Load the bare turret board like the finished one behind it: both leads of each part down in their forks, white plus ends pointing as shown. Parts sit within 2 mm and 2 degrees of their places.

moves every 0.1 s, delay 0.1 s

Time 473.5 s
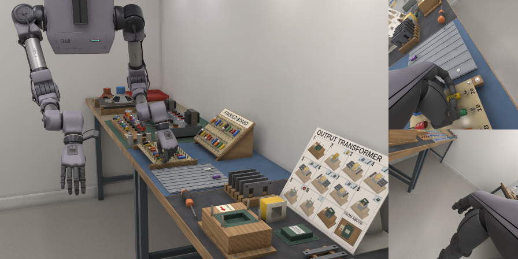C515 R404653627499600499524500403096t515488623i526605624m505606625r484606622l460602603e352593718 L467671742489597521446476581000t515464608i522444610m505455563r488457555l472460551e431598824

Lt500501500i500498500
Lt500504500i500496500
Li500496500
Lt500502500i500496501
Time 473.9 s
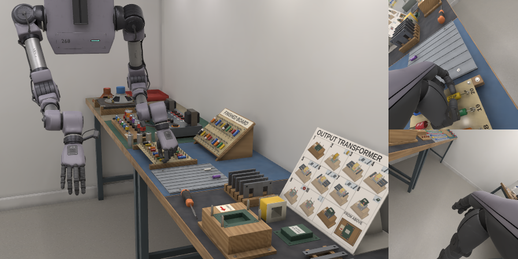C515 R404653627499600499524500403096t515488623i526605624m505606625r484606622l460602603e352593718 L467671742489597521446476581002t515466608i522442609m505455563r488457555l472460551e431598824

Li500497501
L500500500
L500496500
L500491500i500498501
L500485500m500501503r500501503l500501502
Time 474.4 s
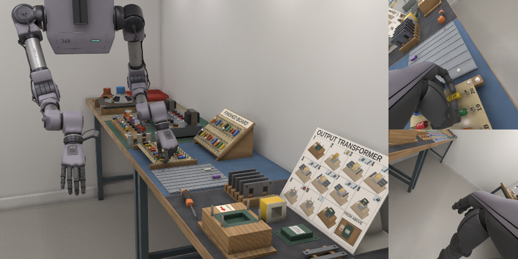C515 R404653627499600499524500403096t515488623i526605624m505606625r484606622l460602603e352593718 L467671742489597521446476581006t515468608i522438610m505455563r488457555l472460551e431597824

L500478500i500501500m500501507r500501505l500501504
L502471500499499500500m500502507r500501505l500501504
L505466502499498499500m500500506r500501505l500501505
L511463505498494497500m500500505r500501505l500501504
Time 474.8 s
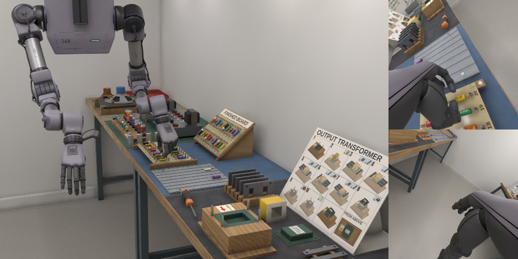C515 R404653627499600500524500403096t515488623i526605624m505606625r484606622l460602603e352593718 L467662742489597521446476581005t515468608i522438610m505457569r488458560l473461554e432596827

L518464508496490496500r500501505l500501504
L524474510494487494500r500501503
L528486512493486494500m500500501
L527495512493486494500
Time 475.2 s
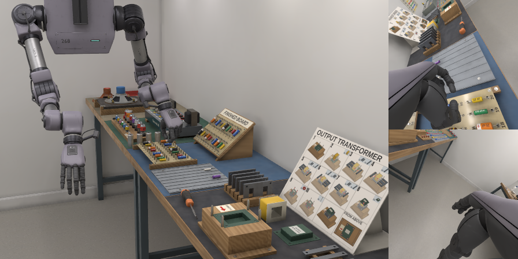C515 R404653627499600500524500403096t515488623i526605624m505606625r484606622l460602603e352593718 L474648744492599514435484574005t515468608i522439610m505457573r489460565l473462559e440591834

L525499511493486494500
L520500509494488496500
L516500507495491497500
L512500505497494497500
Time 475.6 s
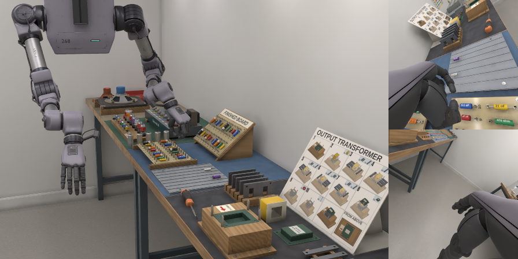C515 R404653627499600500524500403096t515488623i526605624m505606625r484606622l460602603e352593718 L484647749498600504421496561005t515468608i522439610m505457574r489460566l473462560e450583841

L507501503498495498500
hold
hold
hold
